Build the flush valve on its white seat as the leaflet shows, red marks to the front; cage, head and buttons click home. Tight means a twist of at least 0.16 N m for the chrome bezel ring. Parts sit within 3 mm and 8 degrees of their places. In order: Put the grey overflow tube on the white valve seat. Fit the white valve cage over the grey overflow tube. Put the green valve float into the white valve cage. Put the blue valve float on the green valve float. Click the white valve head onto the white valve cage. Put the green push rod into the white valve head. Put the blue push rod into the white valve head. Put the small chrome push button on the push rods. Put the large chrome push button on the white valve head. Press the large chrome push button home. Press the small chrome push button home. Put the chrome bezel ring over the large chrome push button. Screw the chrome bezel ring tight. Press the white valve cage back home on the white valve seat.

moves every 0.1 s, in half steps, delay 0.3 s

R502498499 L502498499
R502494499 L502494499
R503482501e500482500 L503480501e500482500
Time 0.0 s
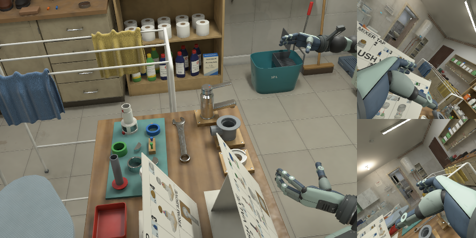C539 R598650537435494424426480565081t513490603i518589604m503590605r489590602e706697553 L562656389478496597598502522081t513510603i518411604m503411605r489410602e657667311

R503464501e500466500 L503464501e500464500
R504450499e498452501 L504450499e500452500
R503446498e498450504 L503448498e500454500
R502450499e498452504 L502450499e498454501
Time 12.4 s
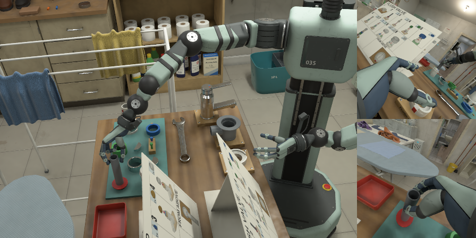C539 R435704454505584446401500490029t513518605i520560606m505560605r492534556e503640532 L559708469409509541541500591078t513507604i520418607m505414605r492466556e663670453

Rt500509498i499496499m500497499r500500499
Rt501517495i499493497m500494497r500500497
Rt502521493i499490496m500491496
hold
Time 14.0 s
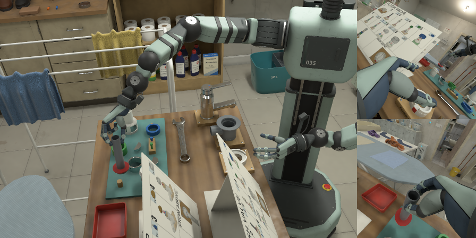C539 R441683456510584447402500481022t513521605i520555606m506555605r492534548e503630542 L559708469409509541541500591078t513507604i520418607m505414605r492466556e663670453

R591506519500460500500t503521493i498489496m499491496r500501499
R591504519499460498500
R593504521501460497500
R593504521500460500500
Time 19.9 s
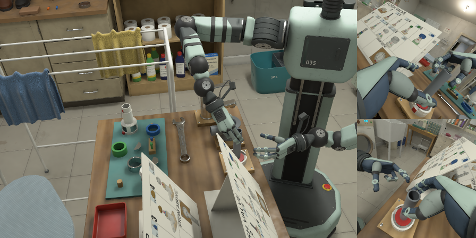C539 R539701476550587506510502401043t512511605i520567606m505567605r492535552e501640563 L559708469409509541541500591078t513507604i520418607m505414605r492466556e663670453

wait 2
R498488501
R491474501
R475454503500504500500
R460444509500510500500t500499500i500502500m500502500
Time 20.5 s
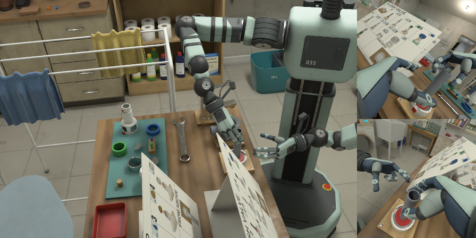C539 R539701476550587507510502401044t513511605i519567606m505568605r492534555e501640563 L559708469409509541541500591078t513507604i520418607m505414605r492466556e663670453

R447456522500522500500t500495500i500506500m500505500
R442480536500532500500t500492500i500508500m500508500
R440496544501538502500e518572553
R442502546501538502500e523566550
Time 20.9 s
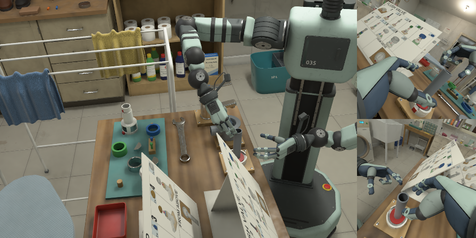C539 R533692476550587504505501400046t513510605i519568606m505569605r492534555e501642566 L559708469409509541541500591078t513507604i520418607m505414605r492466556e663670453

R443504544501540502500e526556548
R445504543500540500500e528552544
R445504543500538500500e527540539
R445502543501538502500e526528538
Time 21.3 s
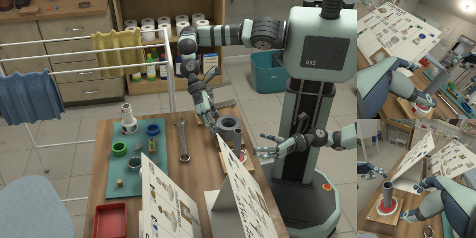C539 R520691484549586490478502402060t512503605i520575606m505576605r492534555e505656578 L559708469409509541541500591078t513507604i520418607m505414605r492466556e663670453

R445502543501540502500e525514539
R445504543500540500500e526506541
R445504543498540501500e526506538
R445502543499538503500
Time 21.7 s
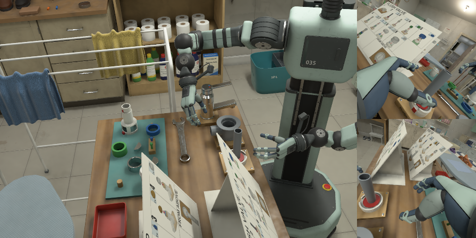C539 R507692493545587477452502413060t512503605i520575606m505576605r492534555e511665586 L559708469409509541541500591078t513507604i520418607m505414605r492466556e663670453

R445504543501538502500e521500530
R444502542500540500500e519496528
R446502542500540500500e518502522
R446502542501540502500
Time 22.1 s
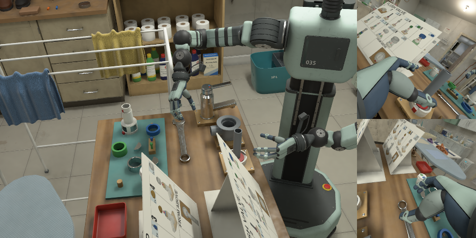C539 R495693501536587465429501430060t512503605i520575606m505576605r492534555e517667595 L559708469409509541541500591078t513507604i520418607m505414605r492466556e663670453

R445504543501538502500
R445504543498538501500
R446502542498540501500
R445502540501540502500
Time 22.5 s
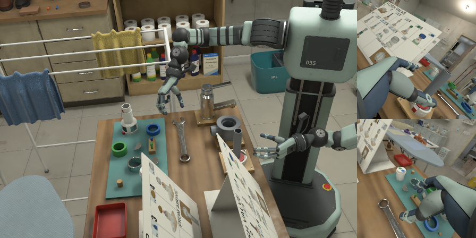C539 R483694510524587457412501453060t512503605i520575606m505576605r492534555e520668599 L559708469409509541541500591078t513507604i520418607m505414605r492466556e663670453

R445502540501540502500
R445502540501540502500
R446504542500540500500
R445504540498538501500
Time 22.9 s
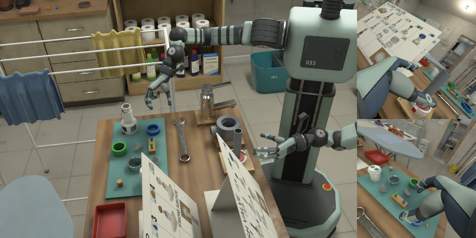C539 R470695518511587452402501479060t512503605i520575606m505576605r492534555e523668602 L559708469409509541541500591078t513507604i520418607m505414605r492466556e663670453

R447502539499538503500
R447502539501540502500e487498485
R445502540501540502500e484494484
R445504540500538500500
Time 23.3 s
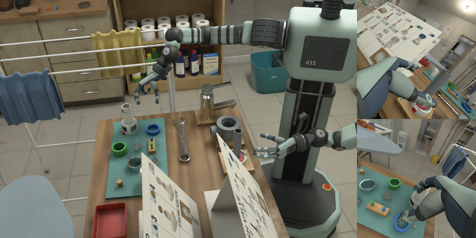C539 R458697526497586450400501507060t512503605i520575606m505576605r492534555e522667602 L559708469409509541541500591078t513507604i520418607m505414605r492466556e663670453

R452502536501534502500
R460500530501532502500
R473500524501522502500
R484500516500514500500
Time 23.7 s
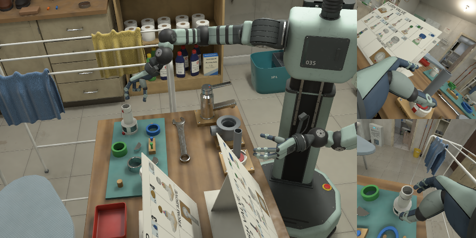C539 R445698535483587453406501534060t512503605i520575606m505576605r492534555e520666599 L559708469409509541541500591078t513507604i520418607m505414605r492466556e663670453

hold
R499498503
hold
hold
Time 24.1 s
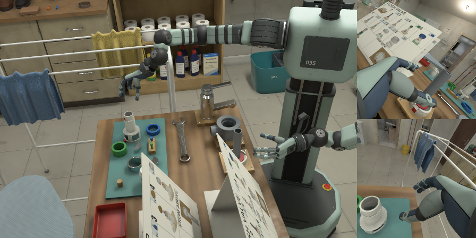C539 R439698539476587456412500548060t512503605i520575606m505576605r492534555e517664597 L559708469409509541541500591078t513507604i520418607m505414605r492466556e663670453

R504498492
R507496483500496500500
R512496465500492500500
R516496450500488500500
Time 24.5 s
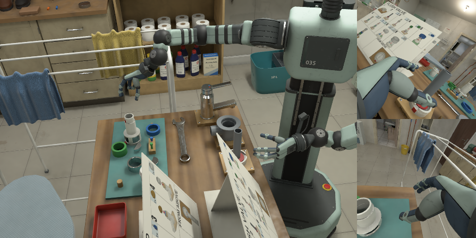C539 R439698539476587456412500548060t512503605i520575606m505576605r492534555e517663597 L559708469409509541541500591078t513507604i520418607m505414605r492466556e663670453

R518498441500486500500
R514496444500486500500
R512498458500490500500
R509496474498494501500
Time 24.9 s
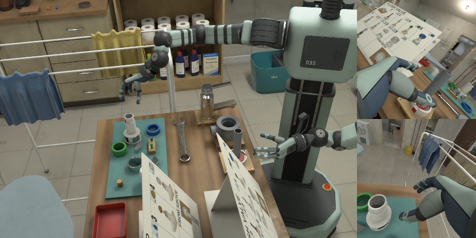C539 R441698530479587455409500542060t512503605i520575606m505576605r492534555e515662594 L559708469409509541541500591078t513507604i520418607m505414605r492466556e663670453

R506498488
hold
hold
hold
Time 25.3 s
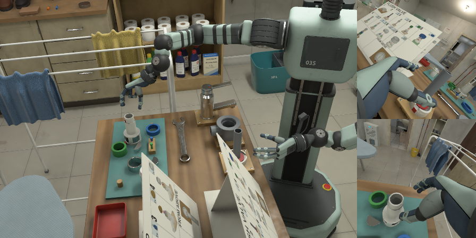C539 R443698523482587454407500537060t512503605i520575606m505576605r492534555e512660591 L559708469409509541541500591078t513507604i520418607m505414605r492466556e663670453

R502504496
R502514492
R499528481500502500500
R496540476m500498500
R495544475t500504500i500497500m500495500
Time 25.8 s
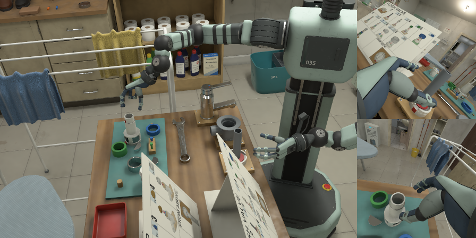C539 R443699521482587453407500536060t512503605i520575606m505576605r492534555e512660591 L559708469409509541541500591078t513507604i520418607m505414605r492466556e663670453

R494542477
R496532483m500495500
R498520490t500503500i500497500m500495500
R501508497t500503500m500495500
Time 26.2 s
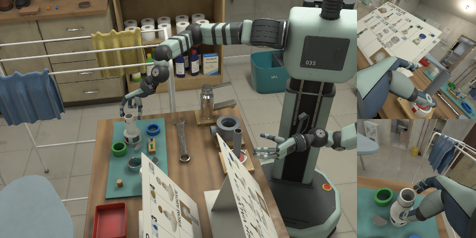C539 R442707516482587454407500537056t513504605i519574606m505573605r492534555e510658588 L559708469409509541541500591078t513507604i520418607m505414605r492466556e663670453

Rt500504500i500497500m500495500
Ri500497500m500495500
Rt500504500i500497500m500495500
Rt500504500i500496500m500495500
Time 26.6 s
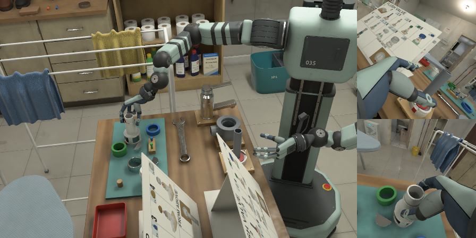C539 R441711514482587454407500537048t513508605i519571606m505567606r492534555e508657585 L559708469409509541541500591078t513507604i520418607m505414605r492466556e663670453

Rt500504500i500495500m500494500
Rt500499500i500495500m500500499
Ri500494499
Ri500494499
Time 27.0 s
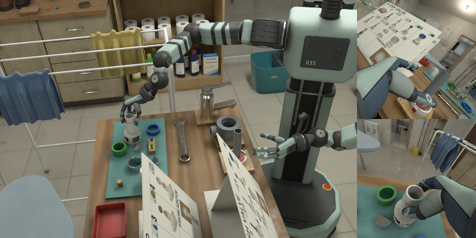C539 R441711514481587454407500537040t513512605i519567606m505562606r492534555e508657585 L559708469409509541541500591078t513507604i520418607m505414605r492466556e663670453

Ri500494500
R503496501t500506499i500499500m500499500
R503486501t501514498i500496499m500495499r500500499
R504474499t501521496i499492498m500492498r500500497
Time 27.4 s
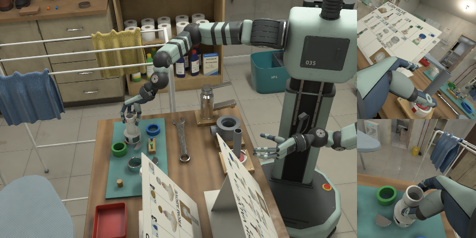C539 R441711514482587454407500537038t513510605i520560605m505562605r492534555e508657585 L559708469409509541541500591078t513507604i520418607m505414605r492466556e663670453

R513454498500494500500t502520496i499490497m500491497
R523442494500484500500t502517497i499489498m500491498
R535450490500474500500t502519496i499488497m500490497r500500498
R546466485500466500500t502520496r500500498
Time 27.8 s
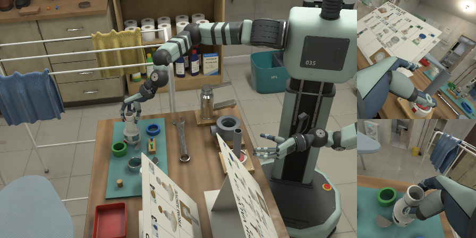C539 R441708514482587454407500537035t512514604i520561605m505561605r492534553e508657585 L559708469409509541541500591078t513507604i520418607m505414605r492466556e663670453

R551474482500462500500r500500498
R551476482500460500500t502521496r500500498
R551476482500460500500
R552476481500460500500r500501498
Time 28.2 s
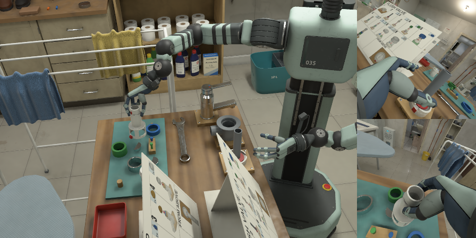C539 R449700511491587451402500518034t513513604i520560605m505560605r492534551e510659589 L559708469409509541541500591078t513507604i520418607m505414605r492466556e663670453

R552476481500460500500
R551476482500462500500
R551476482500462500500
R552474481500462500500r499501499
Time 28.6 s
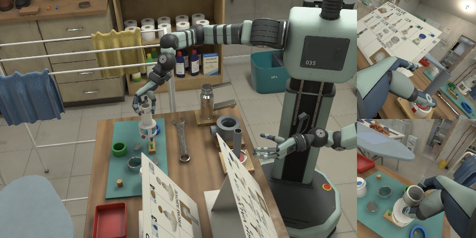C539 R460695507505587451401500489034t513513604i520560605m505560605r492535548e513661592 L559708469409509541541500591078t513507604i520418607m505414605r492466556e663670453

R552474481499460498500
R551476479499460498500
R551476479500462500500
R552476481500462500500
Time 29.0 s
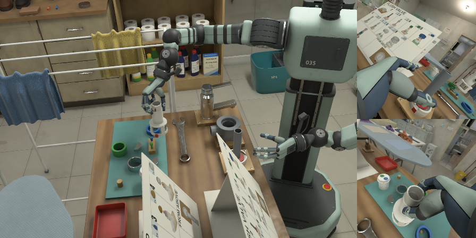C539 R470691503518587454407500463034t513513604i520560605m505560605r491536547e514661593 L559708469409509541541500591078t513507604i520418607m505414605r492466556e663670453

R552476481500462500500
R551476482500460500500
R551476479500460500500
R551476479499462498500
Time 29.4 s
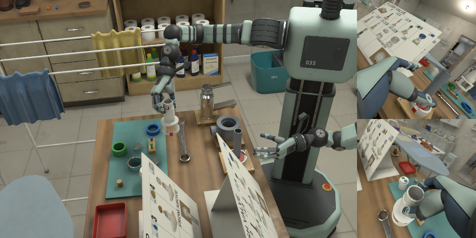C539 R481686499531587461421500438034t513513604i520560605m505560605r491536547e512660591 L559708469409509541541500591078t513507604i520418607m505414605r492466556e663670453

R552476481499462498500
R552476481500460500500
R554476480500460500500
R553476478500462500500
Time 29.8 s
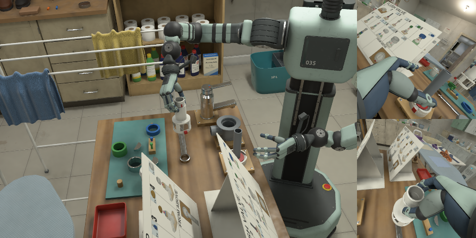C539 R492682494540587471442500419034t513513604i520560605m505560605r491536547e510657588 L559708469409509541541500591078t513507604i520418607m505414605r492466556e663670453

R551476479500462500500
R552476481500462500500
R552476481500462500500
R554476480500462500500t503521495
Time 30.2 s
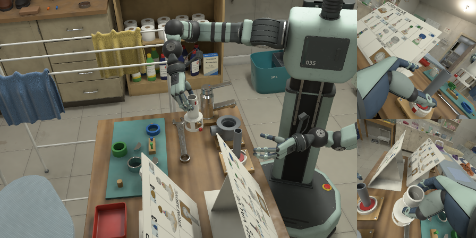C539 R502677490547587484467500406034t513513604i520560605m505560605r491536547e506652582 L559708469409509541541500591078t513507604i520418607m505414605r492466556e663670453

R554476480499462498500
R556476478499462498500
R554476480500460500500
R554476480500460500500
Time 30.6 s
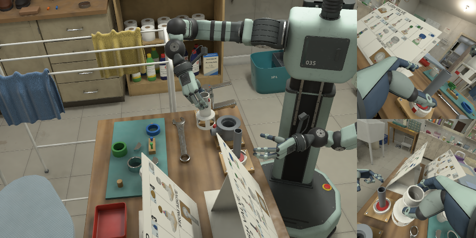C539 R513673486549587497494500400034t513513604i520560605m505560605r491536547e503646575 L559708469409509541541500591078t513507604i520418607m505414605r492466556e663670453

R554476480500462500500
R556476478500462500500
R556476478500462500500
R554478480500462500500
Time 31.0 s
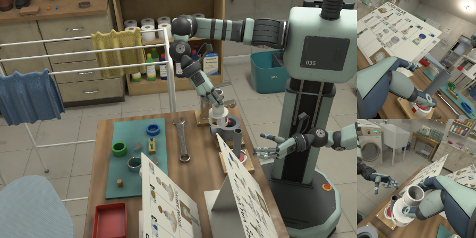C539 R524668482549587511522500402034t514514604i520560605m505560605r491536547e501639565 L559708469409509541541500591078t513507604i520418607m505414605r492466556e663670453

R549484483500466500500
R543494485499472498500
R529516492499482498500
R515540497500490500500
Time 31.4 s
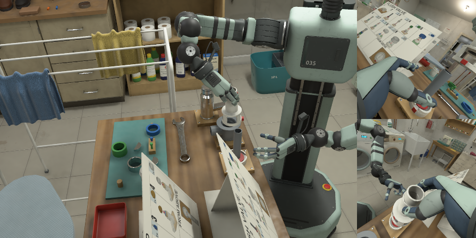C539 R534664478544587524548500412034t514514604i520560605m505560605r491536547e502631553 L559708469409509541541500591078t513507604i520418607m505414605r492466556e663670453

R506552501
R502552503
R502542503
R504530502
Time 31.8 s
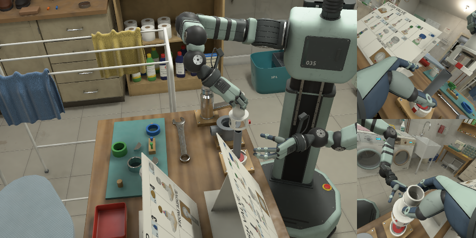C539 R539669476541587529558500419034t514514604i520560605m505560605r491536547e502630547 L559708469409509541541500591078t513507604i520418607m505414605r492466556e663670453

R503516501
hold
hold
hold
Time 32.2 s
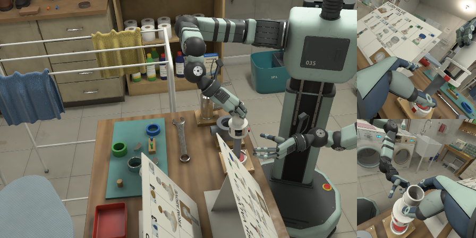C539 R539677476541587529558500418034t514514604i520560605m505560605r491536547e502633548 L559708469409509541541500591078t513507604i520418607m505414605r492466556e663670453

R504498499499498503500
R508500497496494505500
R509504496495490506500
R509510496496488508500
R508526497497492507500t501521496i498488497
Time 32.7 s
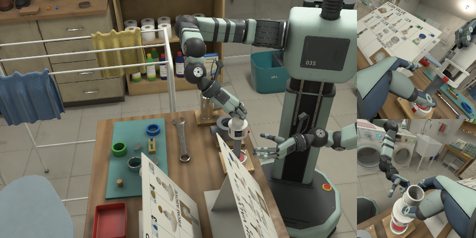C539 R539678476540587529559500419034t514514604i520560605m505560605r491536547e502633548 L559708469409509541541500591078t513507604i520418607m505414605r492466556e663670453

R504542499
R502552503
R502554503
R502556503
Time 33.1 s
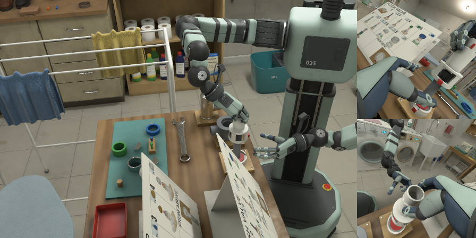C539 R540682475534590529564501423034t514513604i520560605m505560605r491536547e502632545 L559708469409509541541500591078t513507604i520418607m505414605r492466556e663670453

R504554502
R504548502
R504540502
R502528503
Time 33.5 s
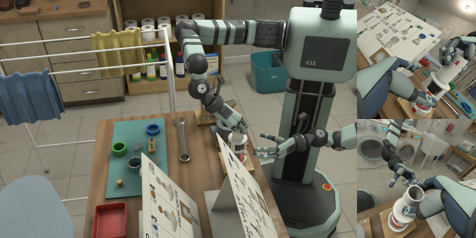C539 R540694475534590529564501423034t513513605i520560605m505560605r491536547e501636545 L559708469409509541541500591078t513507604i520418607m505414605r492466556e663670453

R502520503
hold
R503502501
hold
